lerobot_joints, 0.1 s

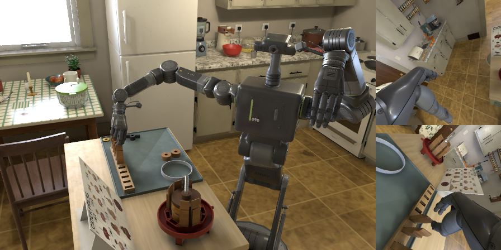R joints 49 105 -69 77 144 -55 -96, 316 -654 163, 19 -18 -97, 71 70 0, 23, tips 15 28 125, 24 66 126, 6 66 126, -10 41 66, -21 39 60. L joints 118 23 -52 57 62 -112 26, 529 213 591, 0 0 -100, -100 0 0, 96, tips 15 12 123, 21 -106 124, 4 -106 125, -13 -107 122, -28 -104 102. Torso joints 364. Base. Camera 1484 210 999, -82 -35 -46, -40 91 3
{"right_j1.pos": 48.8, "right_j2.pos": 104.5, "right_j3.pos": -69.1, "right_j4.pos": 76.6, "right_j5.pos": 143.6, "right_j6.pos": -54.6, "right_j7.pos": -96.0, "right_grip.pos": 24, "right_thumb_x.pos": 15.3, "right_thumb_y.pos": 28.0, "right_thumb_z.pos": 124.6, "right_index_x.pos": 23.8, "right_index_y.pos": 65.8, "right_index_z.pos": 126.1, "right_middle_x.pos": 6.2, "right_middle_y.pos": 65.5, "right_middle_z.pos": 125.6, "right_ring_x.pos": -9.6, "right_ring_y.pos": 40.6, "right_ring_z.pos": 66.3, "right_little_x.pos": -21.0, "right_little_y.pos": 38.6, "right_little_z.pos": 59.5, "left_j1.pos": 117.6, "left_j2.pos": 23.1, "left_j3.pos": -52.0, "left_j4.pos": 57.1, "left_j5.pos": 62.4, "left_j6.pos": -112.4, "left_j7.pos": 25.7, "left_grip.pos": 100, "left_thumb_x.pos": 15.0, "left_thumb_y.pos": 12.0, "left_thumb_z.pos": 123.1, "left_index_x.pos": 21.1, "left_index_y.pos": -105.6, "left_index_z.pos": 124.2, "left_middle_x.pos": 4.0, "left_middle_y.pos": -106.2, "left_middle_z.pos": 125.3, "left_ring_x.pos": -12.5, "left_ring_y.pos": -106.9, "left_ring_z.pos": 121.5, "left_little_x.pos": -28.1, "left_little_y.pos": -104.4, "left_little_z.pos": 102.2, "t1.pos": 363.6, "forward.pos": 0.0, "left.pos": 0.0, "turn_left.pos": 0.0}

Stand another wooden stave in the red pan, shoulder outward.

{"right_j1.pos": 49.0, "right_j2.pos": 104.2, "right_j3.pos": -69.7, "right_j4.pos": 75.1, "right_j5.pos": 144.0, "right_j6.pos": -55.2, "right_j7.pos": -97.2, "right_grip.pos": 24, "right_thumb_x.pos": 15.4, "right_thumb_y.pos": 28.0, "right_thumb_z.pos": 124.6, "right_index_x.pos": 23.8, "right_index_y.pos": 65.8, "right_index_z.pos": 126.1, "right_middle_x.pos": 6.2, "right_middle_y.pos": 64.9, "right_middle_z.pos": 125.6, "right_ring_x.pos": -9.6, "right_ring_y.pos": 40.7, "right_ring_z.pos": 66.4, "right_little_x.pos": -20.8, "right_little_y.pos": 38.6, "right_little_z.pos": 59.4, "left_j1.pos": 117.6, "left_j2.pos": 23.2, "left_j3.pos": -52.0, "left_j4.pos": 57.2, "left_j5.pos": 62.4, "left_j6.pos": -112.4, "left_j7.pos": 25.6, "left_grip.pos": 100, "left_thumb_x.pos": 15.0, "left_thumb_y.pos": 12.0, "left_thumb_z.pos": 123.1, "left_index_x.pos": 21.1, "left_index_y.pos": -105.6, "left_index_z.pos": 124.2, "left_middle_x.pos": 4.0, "left_middle_y.pos": -106.2, "left_middle_z.pos": 125.3, "left_ring_x.pos": -12.5, "left_ring_y.pos": -106.9, "left_ring_z.pos": 121.5, "left_little_x.pos": -28.1, "left_little_y.pos": -104.4, "left_little_z.pos": 102.2, "t1.pos": 363.6, "forward.pos": 0.0, "left.pos": 0.0, "turn_left.pos": 0.0}
